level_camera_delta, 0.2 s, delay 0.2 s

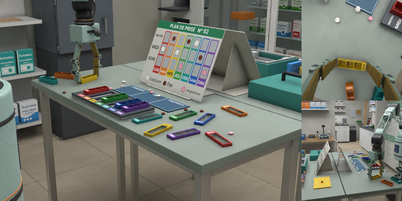R -305 515 2045, 0 100 0, -58 0 -81, 118. Base. Camera 546, 0 30 95, 100 1 0

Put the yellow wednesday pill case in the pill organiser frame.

R500500500500500500478 B500500500
